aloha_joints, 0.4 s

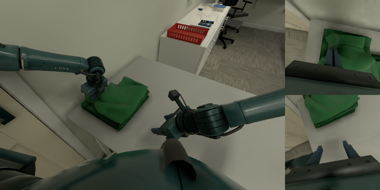R joints 101 29 -125 132 -140 42 -111, 350 -4 931, 31 48 -82, 84 -54 0, 67. L joints 95 50 -121 98 -105 76 -60, 463 339 876, 3 32 -95, 93 -36 -9, 3. Torso joints 430. Base. Head 12 48. Camera 106 16 1356, 65 14 -74, 21 -98 0
[1.650, 0.874, -2.108, 1.710, -1.829, 1.321, -1.044, 0.03, 1.767, 0.503, -2.178, 2.296, -2.440, 0.733, -1.932, 0.61, 0.430, 0.000, 0.000, 0.000, 0.209, 0.839]

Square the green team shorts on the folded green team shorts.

[1.669, 0.880, -2.106, 1.732, -1.814, 1.359, -1.047, 0.02, 1.767, 0.504, -2.178, 2.297, -2.441, 0.733, -1.932, 0.61, 0.430, 0.000, 0.000, 0.000, 0.210, 0.838]
